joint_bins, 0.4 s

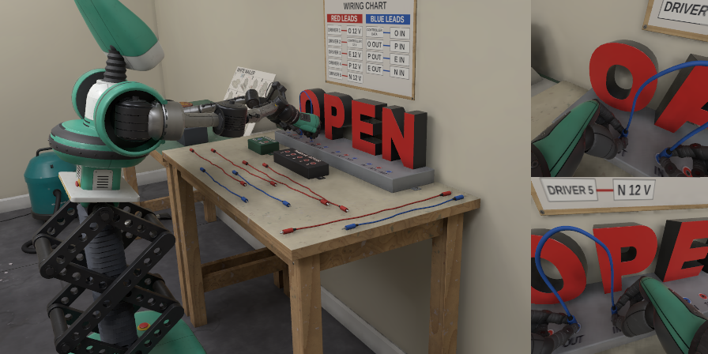R joints 92 -4 -85 40 37 -46 105, 779 87 75, 36 51 -78, 86 -51 6, 0, tips 14 37 124, 16 58 125, 6 45 64, -10 43 57, -22 42 52. L joints 73 31 -52 68 36 -51 88, 779 178 72, 40 -55 -73, -77 -63 5, 0, tips 14 -36 124, 16 -57 126, 7 -45 63, -10 -43 56, -22 -42 51. Torso joints 176. Base. Camera -242 -1660 578, 40 86 -31, 89 -44 -6

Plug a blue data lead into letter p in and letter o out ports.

126 127 128 125 126 130 129 0 128 129 127 128 127 128 128 128 127 128 128 128 128 128 128 127 127 128 125 128 131 127 0 128 128 128 128 128 128 128 128 128 128 127 128 128 128 128 128 128 128 128
